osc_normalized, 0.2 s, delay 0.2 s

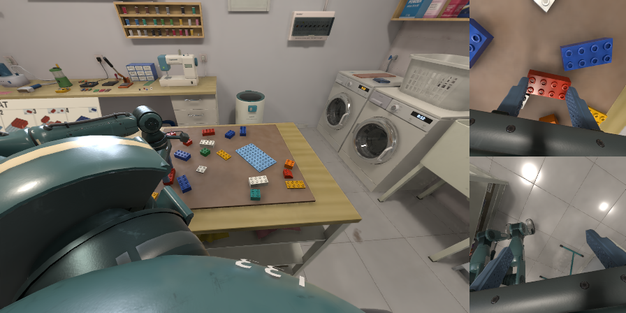R 302 -413 229, 0 0 -100, 0 -100 0, 110. L 193 504 42, -1 0 -100, -62 -78 1, 57. Base. Head 45 41. Camera 89 60 457, 53 53 -66, 71 -71 0

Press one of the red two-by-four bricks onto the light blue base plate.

[0.000, 0.000, 0.000, 0.000, 0.000, 0.000, -1.00, 0.172, -0.076, 0.148, 0.001, -0.003, 0.080, 0.15, 0.000, 0.000, 0.000, 0.000, 0.000]
